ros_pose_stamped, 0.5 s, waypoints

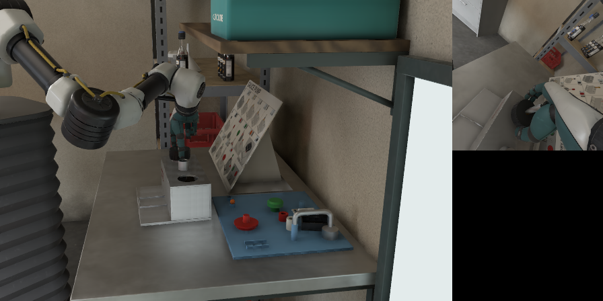R 393 -331 131, -1 -1 -100, 58 82 -1, 63, tips 15 8 124, 24 86 126, 7 86 125, -10 40 66, -22 39 59. Base. Camera -487 -1278 517, 72 63 -29, 66 -75 0
pose: {position: {x: 0.3933, y: -0.3314, z: 0.1308}, orientation: {x: -0.303, y: -0.953, z: 0.006, w: 0.002}}
gripper: {position: 0.0631}
thumb: {thumb_x: 0.0146, thumb_y: 0.0076, thumb_z: 0.1244}
index: {index_x: 0.0236, index_y: 0.0857, index_z: 0.1256}
middle: {middle_x: 0.0067, middle_y: 0.0859, middle_z: 0.1253}
ring: {ring_x: -0.0096, ring_y: 0.0405, ring_z: 0.0655}
little: {little_x: -0.0217, little_y: 0.0391, little_z: 0.0595}
base: {forward: 0.0000, left: 0.0000, turn_left: 0.000}

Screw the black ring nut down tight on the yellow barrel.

pose: {position: {x: 0.3957, y: -0.3304, z: 0.1315}, orientation: {x: -0.040, y: -0.999, z: 0.003, w: 0.001}}
gripper: {position: 0.0521}
thumb: {thumb_x: 0.0148, thumb_y: 0.0097, thumb_z: 0.1244}
index: {index_x: 0.0236, index_y: 0.0769, index_z: 0.1257}
middle: {middle_x: 0.0067, middle_y: 0.0758, middle_z: 0.1253}
ring: {ring_x: -0.0096, ring_y: 0.0405, ring_z: 0.0656}
little: {little_x: -0.0214, little_y: 0.0392, little_z: 0.0588}
